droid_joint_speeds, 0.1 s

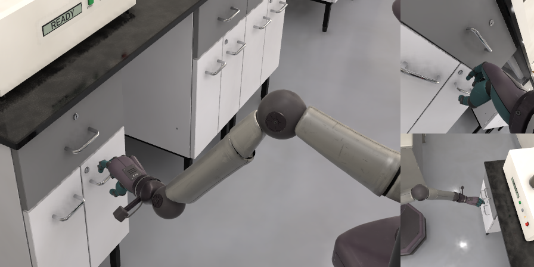R joints -47 75 15 67 34 -52 -33, 574 567 543, 61 29 -74, 67 32 67, 29, tips 15 16 124, 15 78 125, 6 44 74, -10 40 66, -22 39 60. Torso joints 380. Camera -692 724 1650, 76 -24 -60, -28 -96 3

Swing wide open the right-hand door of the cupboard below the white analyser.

[0.02, 0.19, -0.03, -0.23, -0.06, 0.08, 0.02, 0.77, 0.000, 0.031, 0.000, 0.000, -0.026, 0.000, 0.000, 0.000, 0.000, 0.000, 0.000, 0.000, 0.000, 0.000, 0.000, 0.000]
